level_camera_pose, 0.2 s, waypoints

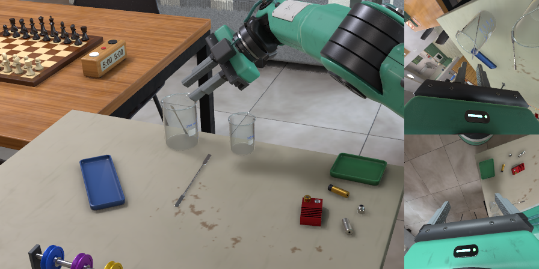R 272 375 1075, 0 100 0, -51 0 -86, 110. L -44 510 1077, -80 60 -1, 37 48 -79, 25. Camera 651, -3 49 87, 100 5 0
R568594519500600500449500414110 L489627519420560499537548421025

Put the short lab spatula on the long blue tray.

L485630519420560498538548421018
